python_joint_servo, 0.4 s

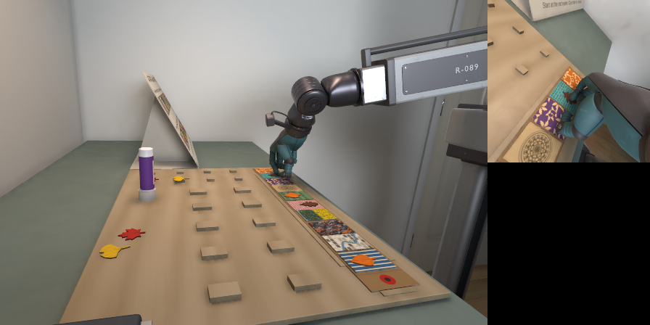R joints 21 77 30 -29 -71 82, 518 -261 873, 1 15 -99, -9 -98 -15, 10, tips 17 27 104, 18 67 103, 6 36 87, -9 32 79, -18 32 71. Torso joints 706. Base. Camera 880 365 1100, -37 -89 -26, -93 36 5
arm.servo_j([0.373, 1.336, 0.030, -0.502, -1.234, 1.428])
arm.gripper.move(0.010)
arm.move_thumb(0.017, 0.027, 0.104)
arm.move_index(0.018, 0.067, 0.103)
arm.move_middle(0.006, 0.036, 0.087)
arm.move_ring(-0.009, 0.032, 0.079)
arm.move_little(-0.018, 0.032, 0.071)
torso.move(0.706)
base.move(0.000, 0.000, 0.000)

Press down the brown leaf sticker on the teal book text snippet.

arm.servo_j([0.372, 1.341, 0.030, -0.496, -1.239, 1.426])
arm.gripper.move(0.017)
arm.move_thumb(0.016, 0.023, 0.104)
arm.move_index(0.016, 0.076, 0.107)
arm.move_ring(-0.009, 0.031, 0.078)
